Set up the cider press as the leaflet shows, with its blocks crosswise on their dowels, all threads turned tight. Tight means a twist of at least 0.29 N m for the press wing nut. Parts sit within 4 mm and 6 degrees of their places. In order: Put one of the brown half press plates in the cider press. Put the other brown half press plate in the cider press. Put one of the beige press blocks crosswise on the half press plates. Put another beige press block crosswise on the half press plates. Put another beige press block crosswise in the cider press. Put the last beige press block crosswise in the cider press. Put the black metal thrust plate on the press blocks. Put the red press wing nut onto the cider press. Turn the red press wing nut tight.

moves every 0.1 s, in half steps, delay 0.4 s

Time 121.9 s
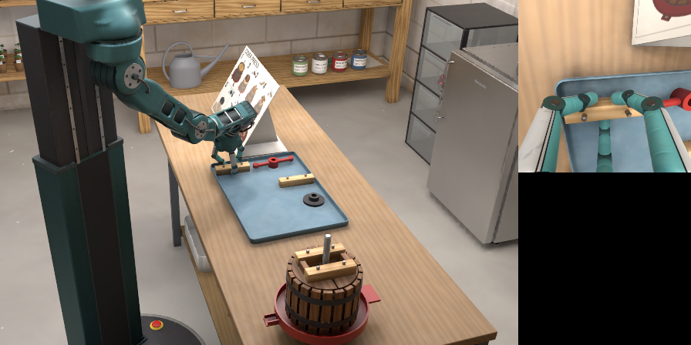C531 R481780720510598518597494478029t500479650i517510650m476514653e454708654

R500414500503502500500
R498402501506506498500
R500398503509512498500
R499394508513518499500
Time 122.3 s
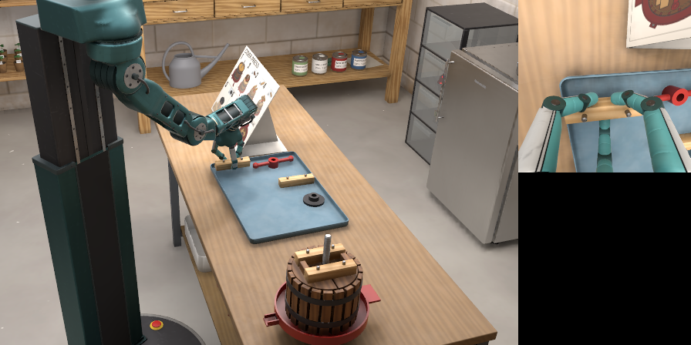C531 R481773720510598518597494478028t500480650i517510650m476514653e453709653

R501394510517522498500
R499396508519522497500
R499396508518520500500
R501394510518520500500
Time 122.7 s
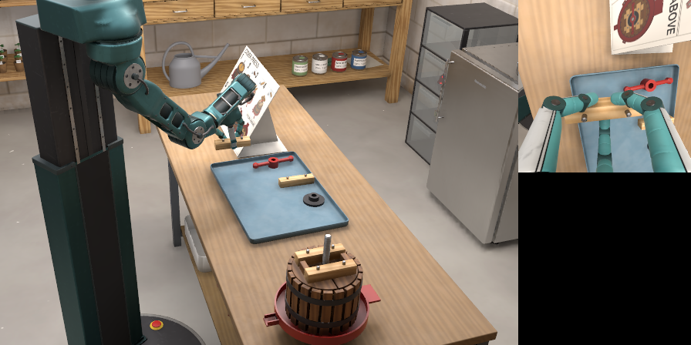C531 R481752720513597523596494471028t500480650i517510650m476514653e452711651

R501394510520520501500
R499394511521520500500
R499402508520520501500
R498416507517516501500
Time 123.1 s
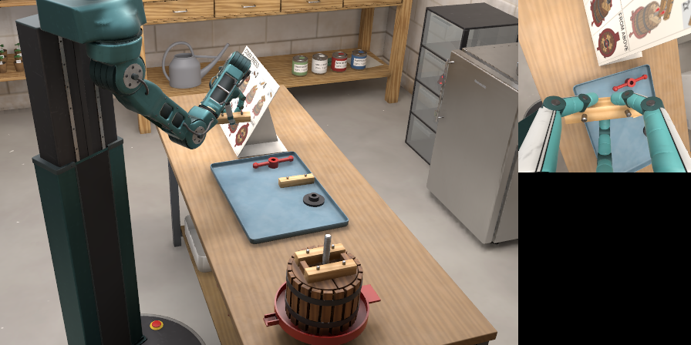C531 R481730723518593533590498456028t500480650i517510650m476514653e452711651

R500434506514512501500
R500452506510508502500
R500474503506506500500
R501490502
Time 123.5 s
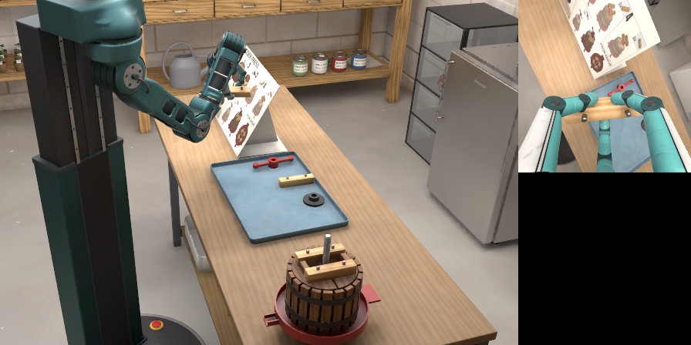C531 R481708725523587543582506443028t500480650i517510650m476514653e455707654

R500498500
hold
hold
B500500498
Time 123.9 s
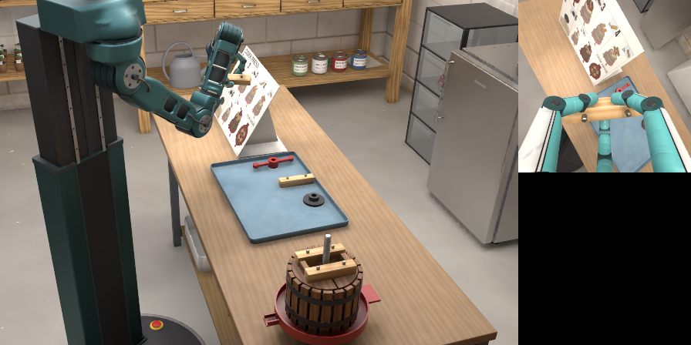C531 R481699726525584547579510439028t500480650i517510650m476514653e456705656

B500500491
B500500481
B500500471
B500500463
B501500454
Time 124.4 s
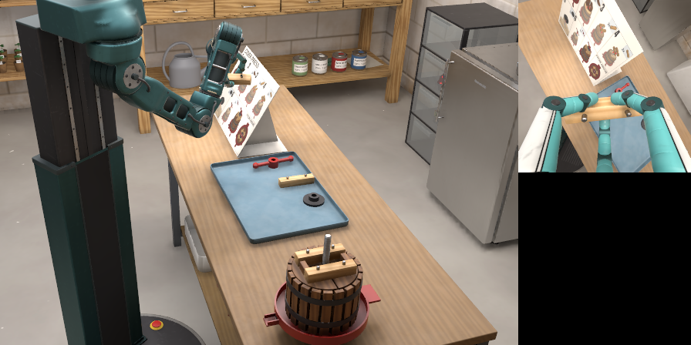C531 R482699726525584547579510439028t500480650i517510650m476514653e456705656

R502498499 B501500445
R502498496 B501500438
B500500432
B501500427
